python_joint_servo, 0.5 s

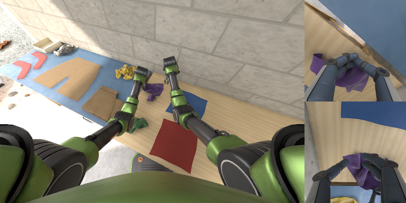R joints -10 38 73 -16 -77 -155, 728 -130 114, -4 1 -100, -96 27 4, 30, tips 0 -23 145, 12 24 146, -12 23 146. L joints -15 33 74 -16 -70 -155, 707 84 64, 0 0 -100, 99 16 0, 0, tips 0 4 141, 12 -1 143, -12 -7 145. Torso joints 580. Base. Head 0 58. Camera 104 0 771, 53 0 -85, 0 -100 0
right.servo_j([-0.182, 0.671, 1.275, -0.281, -1.345, -2.706])
right.gripper.move(0.030)
right.move_thumb(0.000, -0.023, 0.145)
right.move_index(0.012, 0.024, 0.146)
right.move_middle(-0.012, 0.023, 0.146)
left.servo_j([-0.262, 0.574, 1.287, -0.288, -1.221, -2.706])
left.gripper.move(0.000)
left.move_thumb(0.000, 0.004, 0.141)
left.move_index(0.012, -0.001, 0.143)
left.move_middle(-0.012, -0.007, 0.145)
torso.move(0.580)
base.move(0.000, 0.000, 0.000)
head.move(0.000, 1.011)

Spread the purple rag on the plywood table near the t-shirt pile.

right.servo_j([-0.212, 0.799, 0.883, -0.324, -1.130, -2.576])
right.gripper.move(0.020)
right.move_thumb(0.000, -0.019, 0.144)
right.move_index(0.012, 0.020, 0.146)
right.move_middle(-0.012, 0.019, 0.145)
left.servo_j([-0.245, 0.568, 1.299, -0.203, -1.198, -2.835])
left.move_thumb(0.000, -0.012, 0.132)
left.move_index(0.012, 0.008, 0.138)
left.move_middle(-0.012, 0.009, 0.137)
